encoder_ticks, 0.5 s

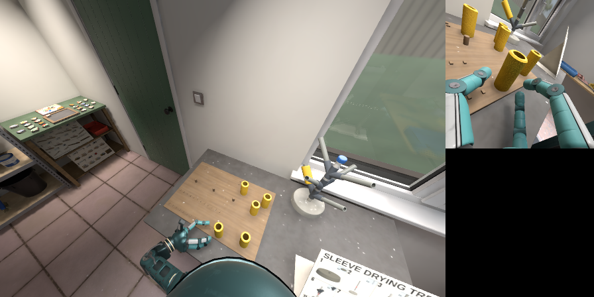R joints -70 14 49 -77 -99 -145, 324 113 72, 26 -95 -17, -96 -27 0, 48, tips 0 -64 153, 14 8 152, -14 8 153. Torso joints 750. Base. Head 8 43. Camera 112 12 851, 72 10 -68, 14 -99 0
1253,2205,2609,1175,924,403,48,0,-64,153,14,8,152,-14,8,153,750,0,0,2048,2140,2538

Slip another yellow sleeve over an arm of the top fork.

1321,2136,2685,1144,978,384,48,0,-64,153,15,8,152,-14,9,153,750,0,0,2048,2140,2539
